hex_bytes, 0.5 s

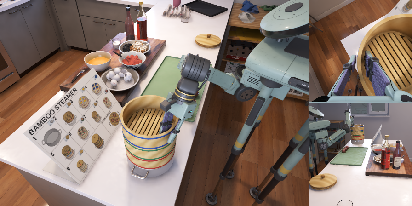R 47 558 436, -29 92 -28, -64 3 77, 24. Base. Camera 809, 0 68 73, 100 0 0

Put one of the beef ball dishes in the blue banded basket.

86F82A60B7F580081DCDA800800800
